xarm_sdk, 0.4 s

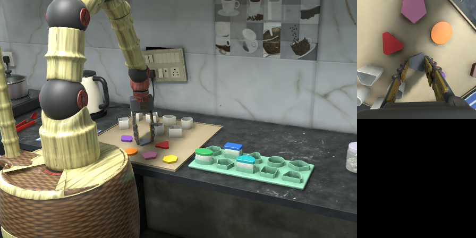R 544 130 30, 0 0 -100, -69 72 0, 46. Camera -730 -866 709, 79 51 -35, 53 -85 -5
arm.set_servo_cartesian([543.6, 129.6, 30.2, 179.9, -0.3, -136.2])
arm.set_gripper_position(297)

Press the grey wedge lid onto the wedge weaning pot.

arm.set_servo_cartesian([543.9, 129.4, 32.8, 179.9, -0.2, -136.2])
arm.set_gripper_position(234)
